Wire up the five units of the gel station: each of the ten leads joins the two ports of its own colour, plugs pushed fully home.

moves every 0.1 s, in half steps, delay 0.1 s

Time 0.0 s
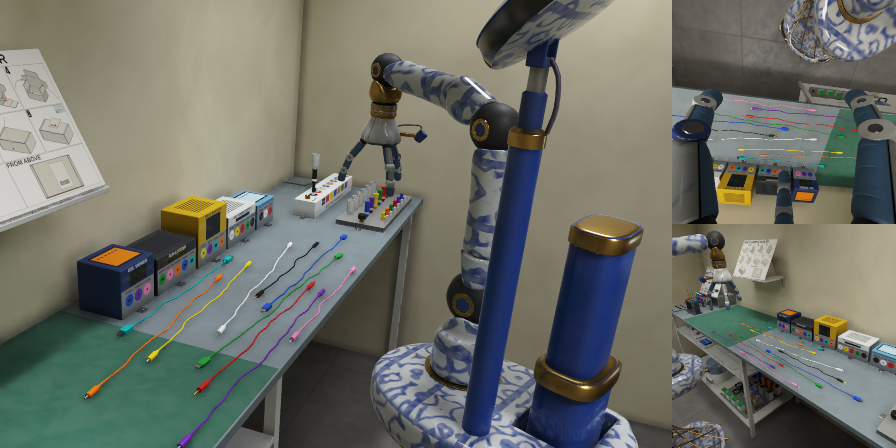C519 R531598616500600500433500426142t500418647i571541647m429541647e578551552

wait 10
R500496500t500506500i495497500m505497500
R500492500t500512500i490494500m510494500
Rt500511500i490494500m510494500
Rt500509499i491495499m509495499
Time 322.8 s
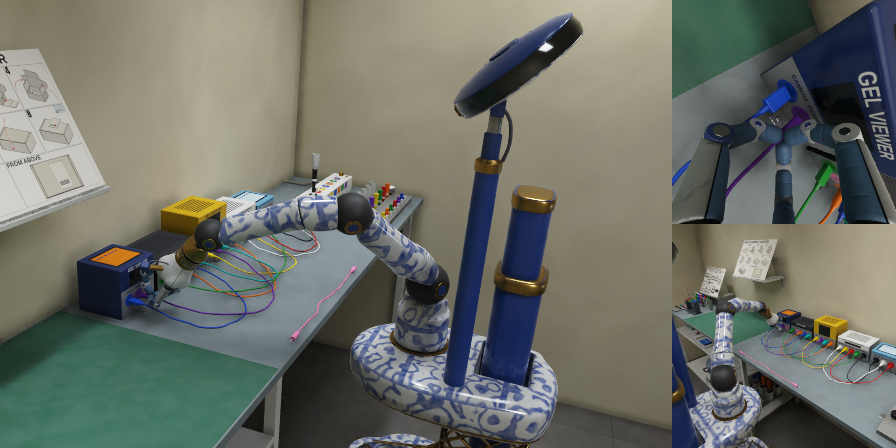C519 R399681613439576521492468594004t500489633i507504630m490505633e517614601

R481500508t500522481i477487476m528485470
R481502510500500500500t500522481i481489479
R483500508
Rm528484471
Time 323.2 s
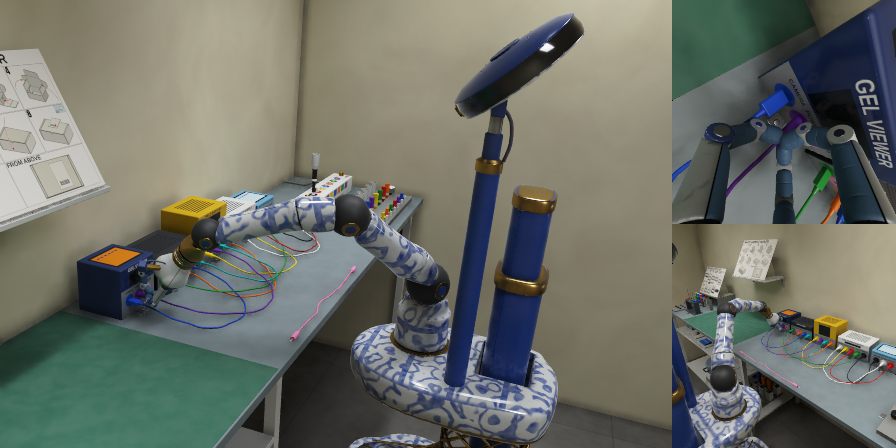C519 R398681613439577520491468594001t500490632i503502627m490506632e515616601

R485500508
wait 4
R493500505t500520484i484490483m526485475
R502500502t500519485i485491485m524486477
R502500502t500514490i490494491m519489484
R502500502t500504496i500500499m507495494
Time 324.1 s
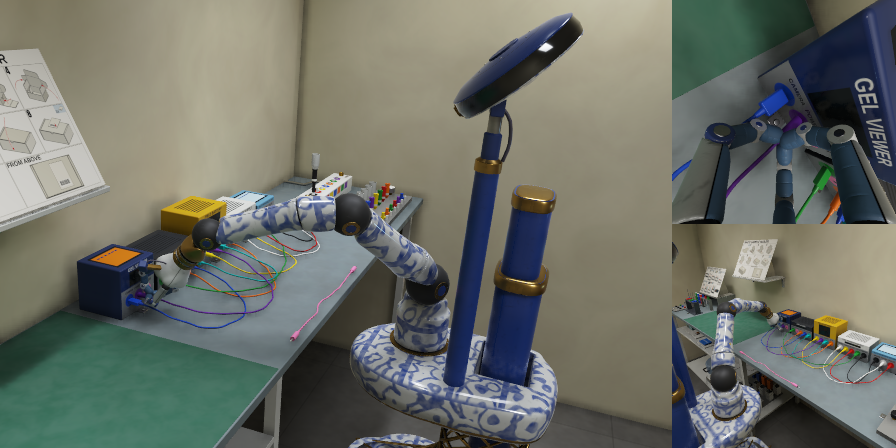C519 R398681613439576520492468594000t500490632i503502628m491506632e516615601

Rt500496500i508504504m498500500
Rt500495500i509505504m496501500
hold
hold
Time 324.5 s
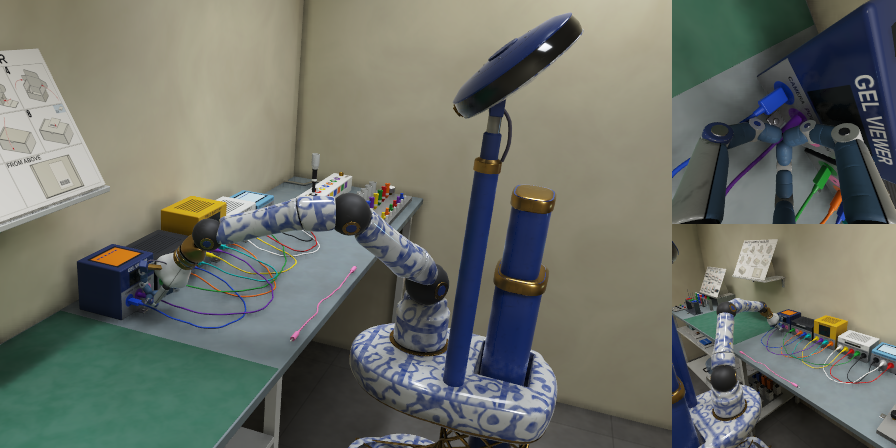C519 R398681614439576521492468594007t500487632i508505631m490506632e516615601

hold
Rt500497501i501501501
R504500498m499501500
R506500497t500496501i502501500m498501500
R508500497t500496501
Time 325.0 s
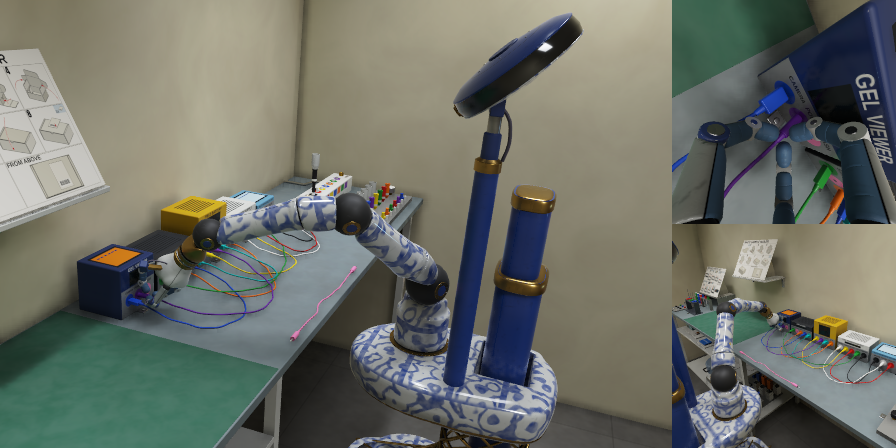C519 R399681613439576521492468594014t500485632i513508633m487507632e517615601

R508496497t500495500i503501500m498501500
R509482495t500494500i503502500m497502500
R515466496500496498500t500495500
R539460495503486490500t500498500i502501500
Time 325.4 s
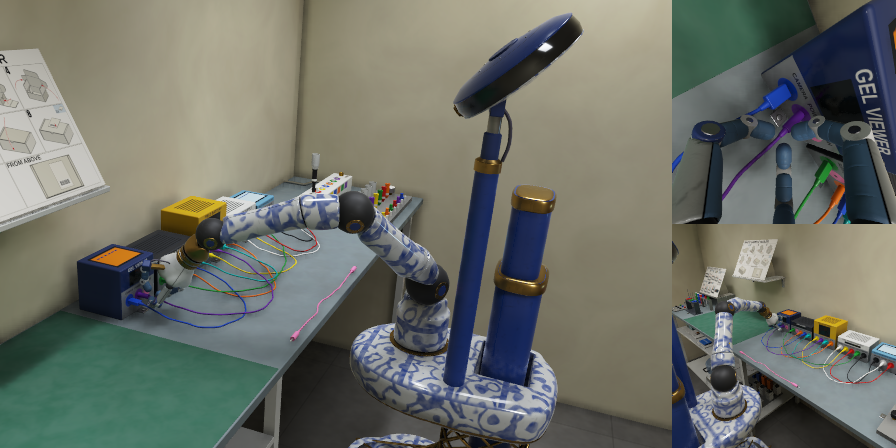C519 R400679613439576520492468594021t500480633i515509633m485509632e518613601

R563464491506474485500t500502500
R584476488508462481500
R596488487509456477500t500502500
R602494488507452477500t500501500
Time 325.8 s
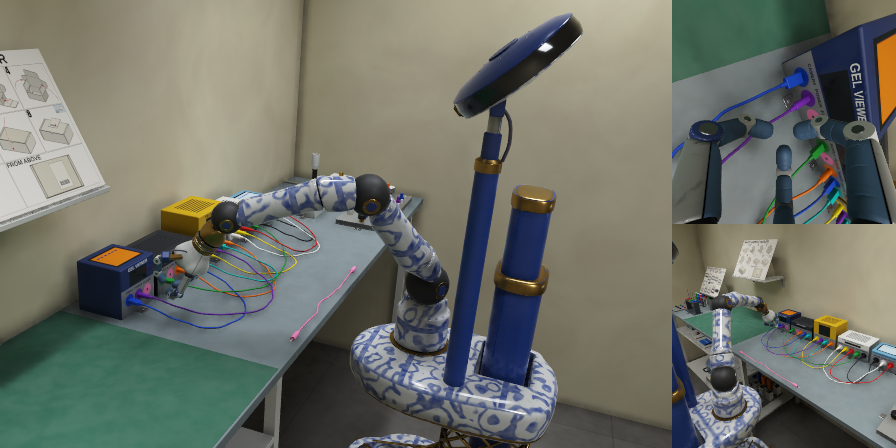C519 R413672610443581513471466590024t500479633i517510633m483510632e528602607

R602496486507450479500
R604498486504450480500
R604500486502450482500
R602498488502448486500
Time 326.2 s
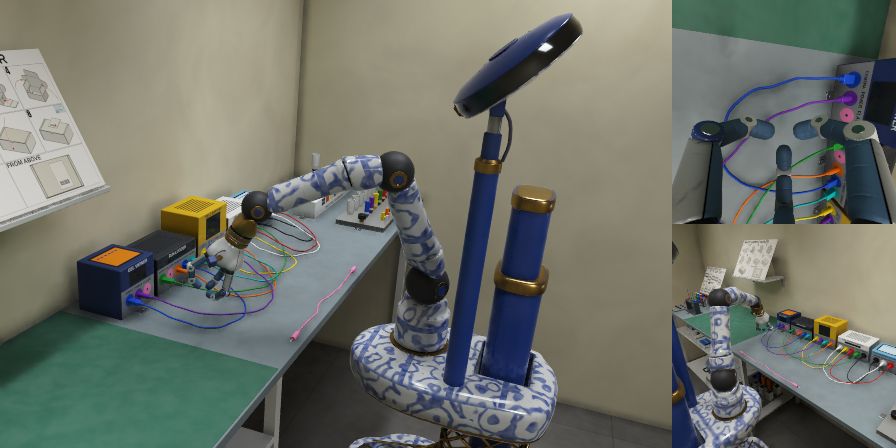C519 R436672607454589498436469570024t500480633i517510633m483510632e542591619

R604498488500448486500
R604500488497448488500
R602500488497448492500
R602502488495446493500
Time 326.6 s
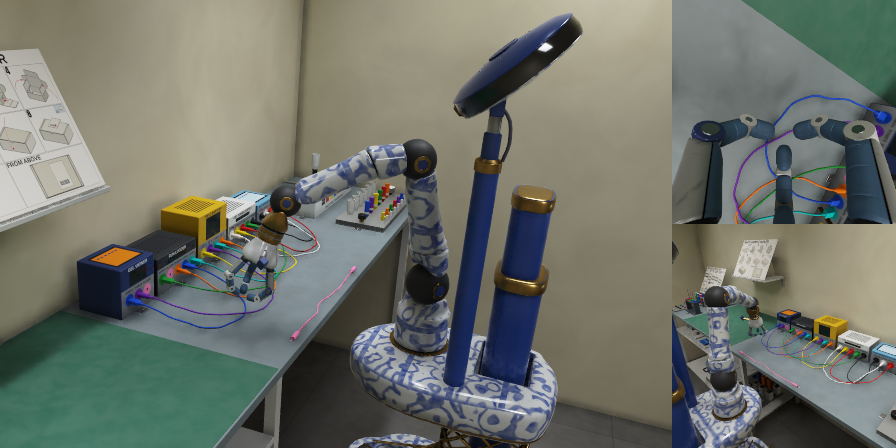C519 R459672603466592482412475540024t500480633i517510633m483510632e556586629

R600506488493446493500
R596520487492448497500
R588534488490450499500
R563542493492462499500
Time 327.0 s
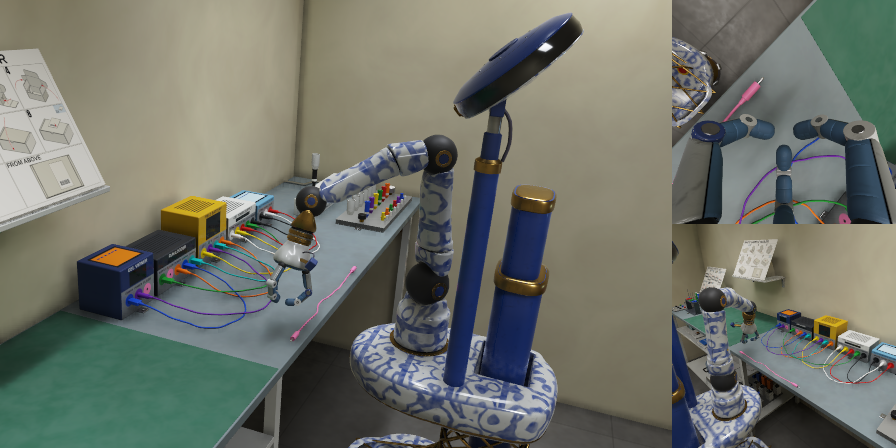C519 R482674600479592466402478503024t500480633i517510633m483510632e569584636

R539546497494476499500
R518540498
R506528501500496498500
R500514500
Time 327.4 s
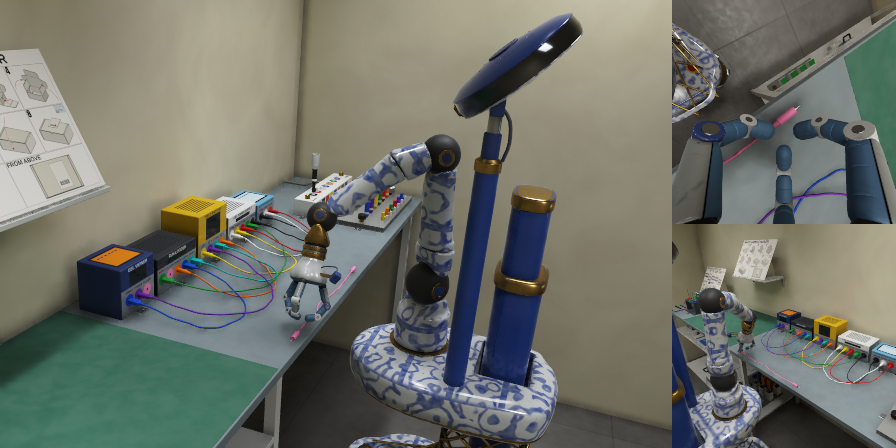C519 R492683599486590458404478485024t500480633i517510633m483510632e569584637

R500506500
hold
hold
hold
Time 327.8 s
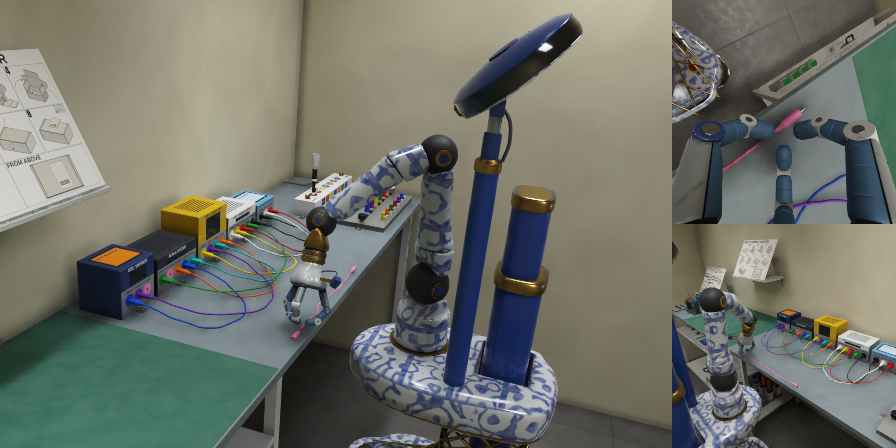C519 R492685599487590459404478484024t500480633i517510633m483510632e568584636

R497508494
R495516487498502500500
R495522487
R499522494
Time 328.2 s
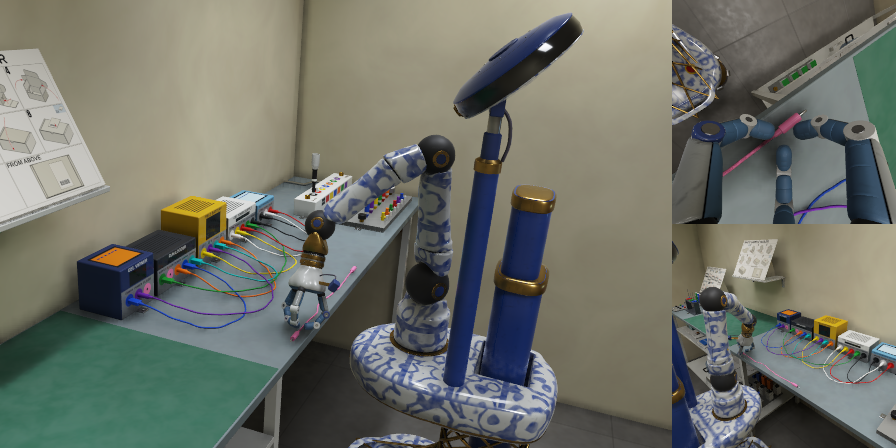C519 R491688597487590458404478485024t500480633i517510633m483510632e566584635

R500516498
R500510500
R498506500
hold
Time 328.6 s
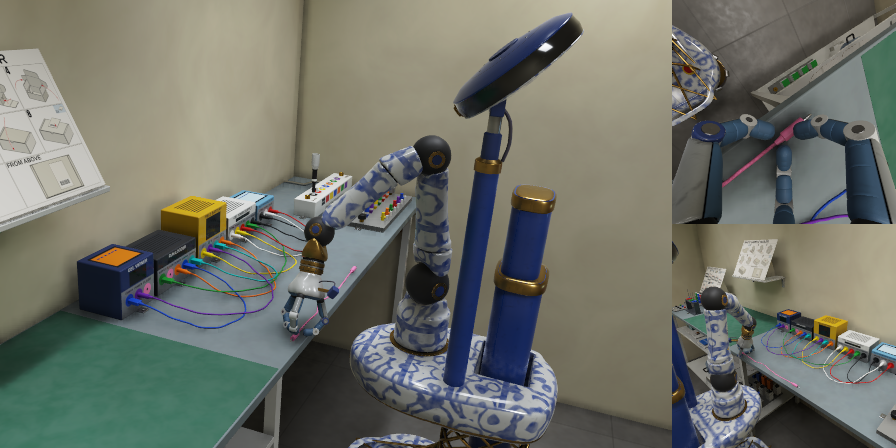C519 R491691596487590458404478485023t500480632i517510633m483510632e563585634

hold
Rt500502501i498499500m502499501
Rt500504501i496498500m504498501
hold
Rt500504500i496497500m504497500
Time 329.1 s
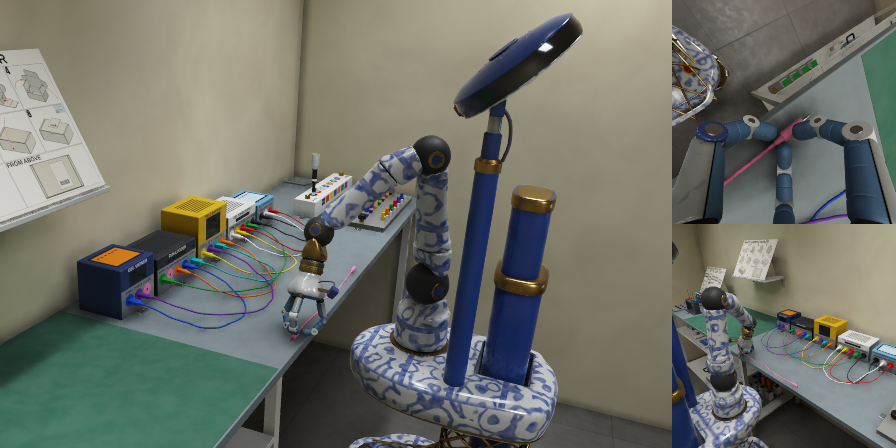C519 R491691596486590458404478485018t500483633i516509632m486509633e563585634

Rt500504500i496497500m505497500
R502502500t500504500i496497500
Rt500504500i495497500m501500500
Rm500500499
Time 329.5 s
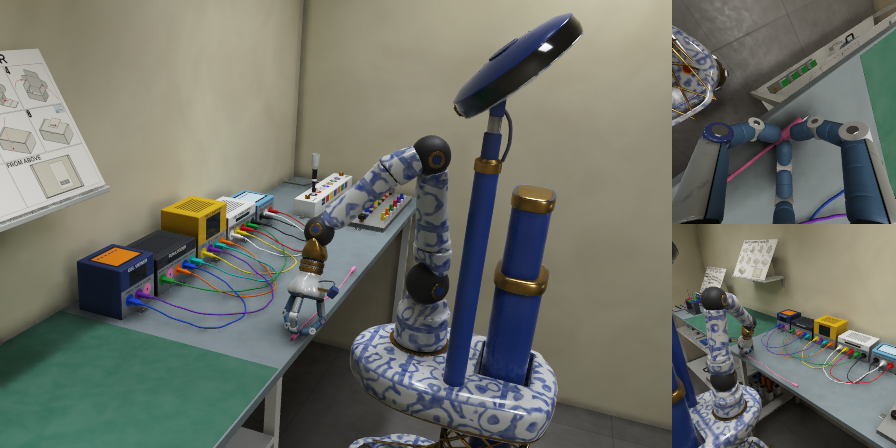C519 R491691596486590458404478485010t500488633i513507632m489507634e563585634

Ri496498501
Rt500500499i499500500m503498498
Rt500502498i498499499m505496497
hold
R500502500
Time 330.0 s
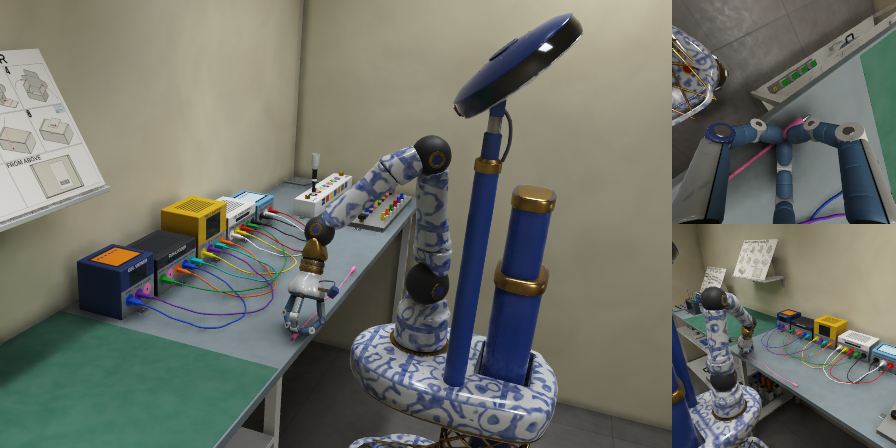C519 R491691596486590458404478485007t500490632i510506630m489507633e563585634

R500496498
R500490498i500500501
R500484500
R500482502i501500501m502498498
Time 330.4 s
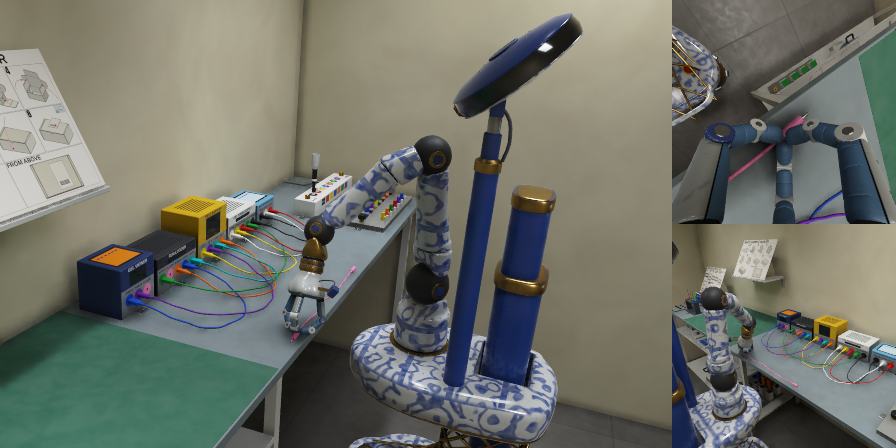C519 R491690596486590458404478485005t500490632i509505630m491506633e564585634

R500480500
R500478500
R500478500
R500480500
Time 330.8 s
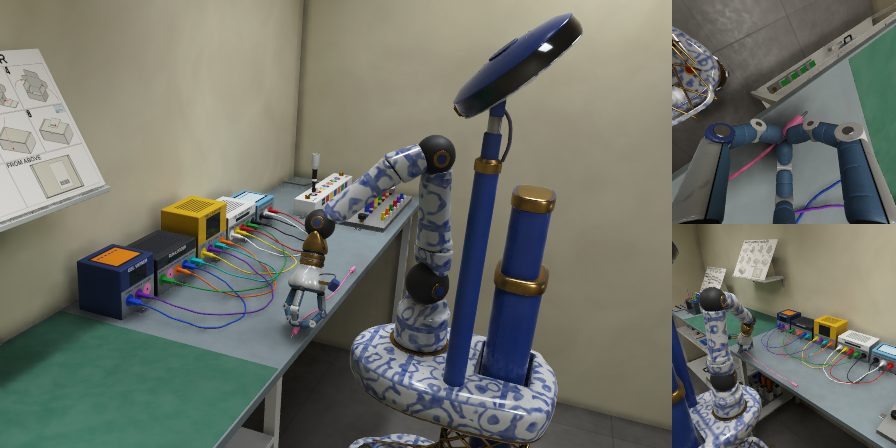C519 R491686596486590458404478485006t500490632i510505631m491506633e567584635

R500488500
R500496500
hold
hold
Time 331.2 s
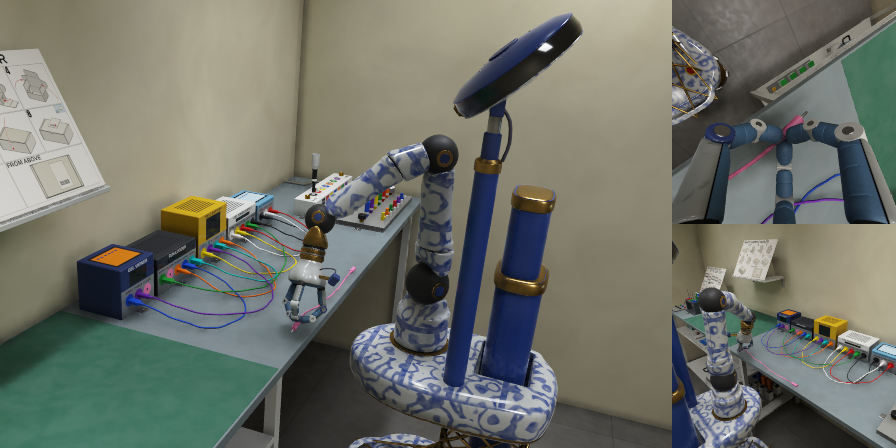C519 R491683596486590458404478485006t500490632i510505631m491506633e568584636

R496480500502512500500
R488462503506524499500
R465460510508534497500
R438466515509544495500
